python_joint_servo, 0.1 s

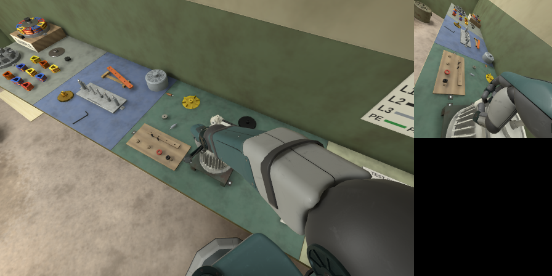R joints -80 24 115 4 0, 132 542 1002, 1 0 -100, 16 99 0, 3, tips 18 33 106, 19 60 107, 6 43 74. Torso joints 671. Base. Head 58 58. Camera -30 234 1608, 28 45 -85, 85 -53 0
arm.servo_j([-1.405, 0.410, 2.008, 0.077, -0.005])
arm.gripper.move(0.003)
arm.move_thumb(0.018, 0.033, 0.106)
arm.move_index(0.019, 0.060, 0.107)
arm.move_middle(0.006, 0.043, 0.074)
torso.move(0.671)
base.move(0.000, 0.000, 0.000)
head.move(1.014, 1.012)

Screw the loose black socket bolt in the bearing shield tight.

arm.servo_j([-1.392, 0.426, 1.984, 0.085, -0.013])
arm.gripper.move(0.004)
arm.move_index(0.018, 0.061, 0.108)
base.move(0.000, 0.000, 0.001)
head.move(1.012, 1.011)
